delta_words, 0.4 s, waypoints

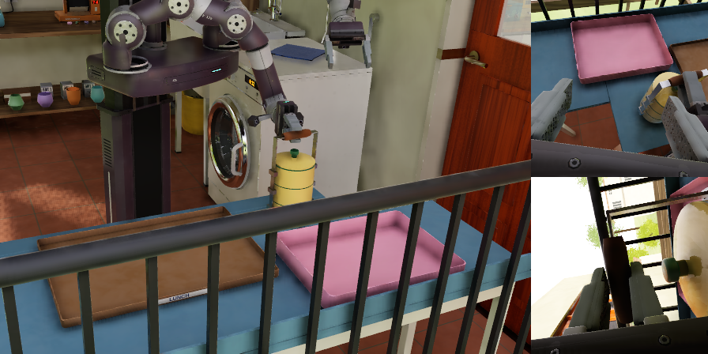R 113 606 1553, 23 3 -97, -1 100 3, 24. L 257 444 1699, 9 64 -76, -100 6 -8, 94. Base. Camera 851, 2 43 90, 100 -6 0

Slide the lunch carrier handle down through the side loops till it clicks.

R up 3 away 1 tipaway 0 open 20 L left 1 tipaway 0 B500500500
